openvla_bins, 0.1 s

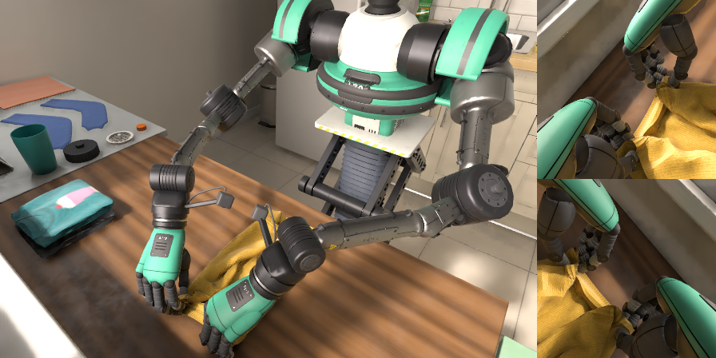R -161 219 642, 8 82 56, -20 57 -80, 8, tips 16 40 121, 21 61 124, 4 64 124, -13 61 121, -27 63 110. L -64 256 589, -4 77 64, 91 -23 33, 10, tips 16 -38 122, 21 -62 124, 4 -64 125, -13 -61 121, -28 -62 109. Base. Camera 563, 0 -82 -58

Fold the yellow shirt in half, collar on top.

128 128 129 128 128 128 0 128 132 126 128 126 127 128 126 128 128 128 128 128 128 128 128 128 128 128 128 128 6 128 124 126 128 130 127 128 130 128 128 128 128 128 128 128 128 128 128
